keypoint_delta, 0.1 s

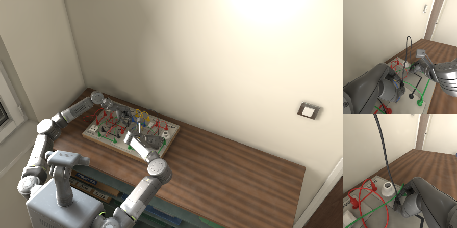R -51 1471 1147, 18 81 56, 97 -5 -23, 8, tips 15 30 125, 16 60 125, 7 45 64, -10 42 56, -22 42 52. L -226 1366 1183, 32 79 -52, -87 2 -50, 0, tips 16 -37 124, 16 -59 125, 7 -45 63, -10 -43 56, -22 -42 51. Base. Camera 2364, 1 74 68, 100 -2 0

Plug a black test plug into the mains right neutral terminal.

R500500500495500501504499499t500500500i499503500m499499505r500499505l501499505 L500500500t503475489i505525489m500500500r500501500l501500501 B500500500
